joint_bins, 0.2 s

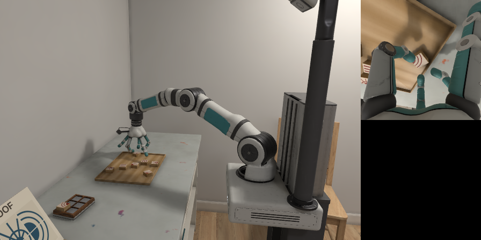R joints 34 59 50 0 72 86, 656 -402 35, 0 0 -100, -50 -86 0, 46, tips 0 -31 133, 112 -36 130, 18 25 132, -18 25 133, -112 -36 130. Torso joints 561. Base. Camera 222 977 566, 13 -96 -24, -99 -14 1

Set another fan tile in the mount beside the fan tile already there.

128 129 130 128 125 128 75 128 128 128 128 128 128 128 128 128 128 128 128 128 128 128 128 128 128 128
